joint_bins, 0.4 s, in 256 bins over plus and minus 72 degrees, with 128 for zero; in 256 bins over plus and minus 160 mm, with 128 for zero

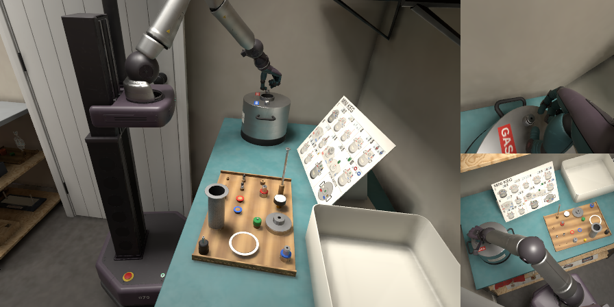R joints -25 37 -1 96 33 9 -39, 587 269 992, 5 2 -100, 85 52 5, 13, tips 17 27 106, 17 67 108, 6 43 74, -10 40 66, -22 39 59. Torso joints 735. Base. Camera 285 -992 1394, 9 85 -51, 100 -8 4

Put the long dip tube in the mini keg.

137 116 123 143 129 124 132 38 128 128 128 128 128 128 128 128 128 128 128 128 128 128 128 128 128 128 128
